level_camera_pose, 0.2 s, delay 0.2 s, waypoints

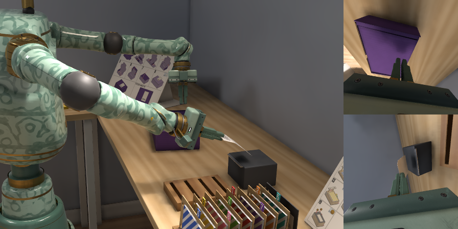R 143 488 1287, 90 34 26, -33 94 -10, 0. L 48 517 1746, 4 94 -35, 99 0 10, 5. Base. Camera 647, 0 31 95, 100 -1 0
R536622572590534526467594490000 L512629687504594465599500510005 B500500500

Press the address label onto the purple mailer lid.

R526619588591532527469595491000 L512629687504594466599499511007
